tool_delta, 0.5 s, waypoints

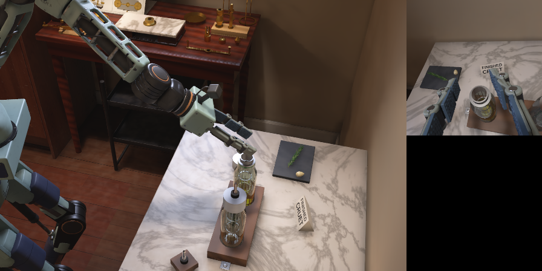R 107 767 867, 78 63 5, 7 -2 -100, 54. Base. Camera 1869, 0 66 76, 100 -1 0

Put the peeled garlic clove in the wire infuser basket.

R500500500501500500500 B514505500
